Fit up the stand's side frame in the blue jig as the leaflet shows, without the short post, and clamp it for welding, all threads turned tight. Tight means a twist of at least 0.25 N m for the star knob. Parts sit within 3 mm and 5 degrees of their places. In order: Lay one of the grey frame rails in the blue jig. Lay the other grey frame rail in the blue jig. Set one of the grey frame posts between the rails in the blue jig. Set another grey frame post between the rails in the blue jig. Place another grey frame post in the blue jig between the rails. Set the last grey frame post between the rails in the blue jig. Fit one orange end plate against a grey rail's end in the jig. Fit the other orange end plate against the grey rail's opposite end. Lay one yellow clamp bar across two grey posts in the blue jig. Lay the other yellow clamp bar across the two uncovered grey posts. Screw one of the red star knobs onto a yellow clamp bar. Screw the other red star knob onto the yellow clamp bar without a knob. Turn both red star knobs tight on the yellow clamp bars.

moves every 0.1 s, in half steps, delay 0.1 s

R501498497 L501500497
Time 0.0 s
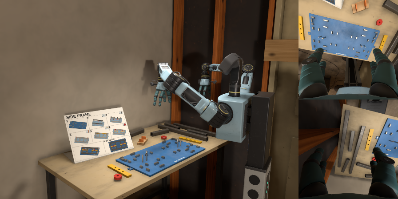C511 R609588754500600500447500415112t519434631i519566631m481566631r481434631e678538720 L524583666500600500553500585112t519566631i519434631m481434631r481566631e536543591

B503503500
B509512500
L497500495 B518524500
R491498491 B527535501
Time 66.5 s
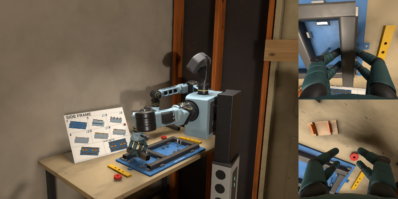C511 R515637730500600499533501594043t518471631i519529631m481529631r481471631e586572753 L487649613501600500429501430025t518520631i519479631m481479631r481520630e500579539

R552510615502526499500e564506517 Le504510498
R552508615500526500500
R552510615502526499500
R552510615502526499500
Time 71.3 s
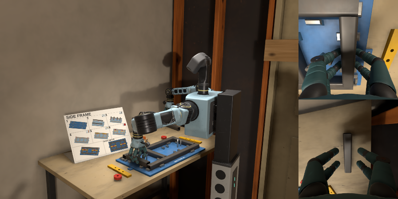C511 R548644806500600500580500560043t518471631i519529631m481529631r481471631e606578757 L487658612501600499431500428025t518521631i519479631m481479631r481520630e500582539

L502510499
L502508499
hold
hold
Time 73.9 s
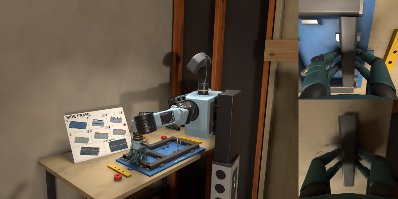C511 R552663799499600500580501560025t518480630i519521631m481521631r481480630e612584757 L487660612501600500431500428025t518521631i519479631m481479631r481521630e499583540

R499468494 Lt500493498i500513496m500513496r500488496
R485460476 Lt500501500i500499500m500499500r500501500
R468462454 L501496497t500503500i500497500m500497500r500503500
R450466425 L499484498t500504500i500495500m500495500r500504500
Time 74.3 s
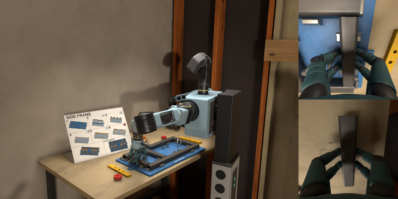C511 R551659797499600500580501560025t518480630i519521631m481521631r481480630e614583757 L487660612501600499431500428029t519523631i519478631m481478631r481523631e499583540

R441470405500498500500 L500468500
R442470390 L501446506
R447470383e479484500 L503428519t500495500i500505500m500505500r500496500
R457468380500498500500e484484500 L504422548500498500500t500495500i500505500m500505500
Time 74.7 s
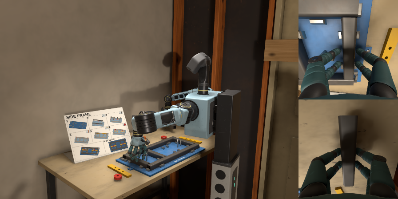C511 R541654780499600500580500560025t518480630i519521631m481521631r481480630e612581757 L487654613500600499431500428036t519526631i519474631m481474631r481526631e500582539

R465468378e481480499 L504428582500496500500t500495500i500505500
R473468376498498501500 L503446610500494500500t500495500i500505500m500505500r500496500
R479470375 L503462626500494500500i500504500m500504500r500496500
R487470372497496499500 L503478631502492499500r500496500
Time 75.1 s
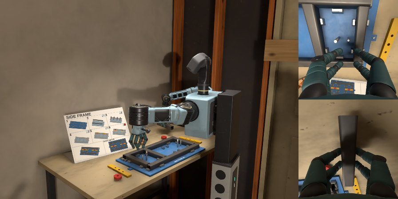C511 R534649759499600501579500561025t518480630i519521631m481521631r481480630e610578757 L487642628500600499432499426023t518519631i519480631m481480631r481521631e491576550

R493470371 L504488632503492501500t500495498i500508498m500508498r500493498e453468635
R498470371498496501500 L504498632503490501500t500499500i500501500m500501500r500498500
R502472371498496501500 L502504633503488501500
R507476371 L500510632503484501500t500502501r500501501
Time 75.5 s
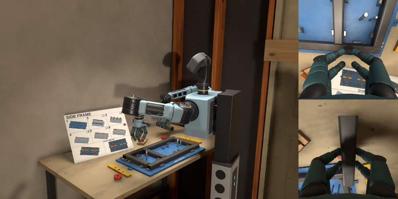C511 R532645739499600501578500562025t518480630i519521631m481521631r481480630e606575757 L487640649500600498436499423014t519515630i519485630m481485630r481516630e482570574

R511478371497494499500 L497512632503480501500
R513482370497494499500 L494514631503476501500
R515484369498494501500e433478482 L494516631504472503500
R516488368500494500500 L492516627504468503500
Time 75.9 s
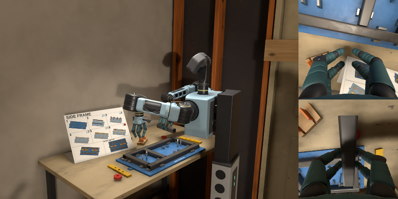C511 R534641714499600500576501565025t518480630i519521631m481521631r481480630e598573756 L487642675501600498447499415018t518517631i519483631m481483631r481517631e481571598

R518492367499492498500 L490516619504464503500
R518498367497492499500 L490512602504464503500
R516504368497492499500 L492508582504466503500
R515512373498492501500 L493504558504474503500
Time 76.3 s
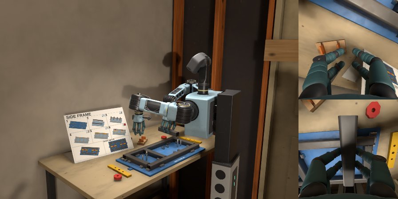C511 R537640691499600501573500568025t518480630i519521631m481521631r481480630e584569751 L485644696501600498466499406018t518517631i519483631m481483631r481517631e487575620

R514520380498492501500 L495502537503482501500
R511528400497494499500 L496502518503490501500
R508532423497496499500
R504532452
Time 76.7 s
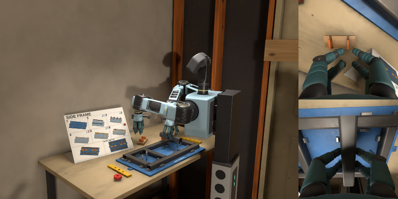C511 R539645671499600500570500571025t518480630i519521631m481521631r481480630e567570741 L484645703501600499476500403018t519517631i519483631m481483631r481517631e492577628

R503526476498498501500
R503516489t500524490 L502498499
hold
hold
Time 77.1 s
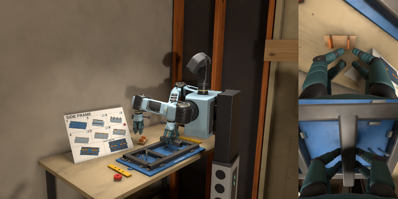C511 R539649667499600500569501572025t518480630i519521631m481521631r481480630e561573737 L484645703501600500476500403018t518517631i519483631m481483631r481517631e492577628

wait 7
R502500499
R502506499502500499500
R502510499
R501510497
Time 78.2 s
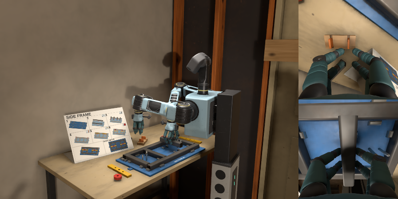C511 R539650667499600500569501572025t518480630i519521631m481521631r481480630e561573737 L484645703501600500476500403018t518517631i519483631m481483631r481517631e492577628

R501510497500498500500
R501510497
R502510499
R502510499e498500496
